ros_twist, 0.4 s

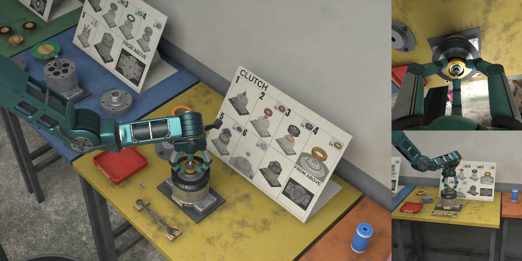R 570 43 964, 0 -1 -100, -11 -99 1, 40, tips 0 -29 152, 24 14 152, -24 14 152. Camera 442 -976 2177, 10 69 -72, 99 -14 0

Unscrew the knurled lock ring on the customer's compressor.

twist: {linear: {x: 0.001, y: 0.002, z: 0.003}, angular: {x: 0.00, y: 0.02, z: 1.77}}
gripper: {position: 0.025}
thumb: {thumb_x: 0.000, thumb_y: 0.000, thumb_z: 0.000}
index: {index_x: 0.000, index_y: 0.000, index_z: 0.000}
middle: {middle_x: 0.000, middle_y: 0.000, middle_z: 0.000}
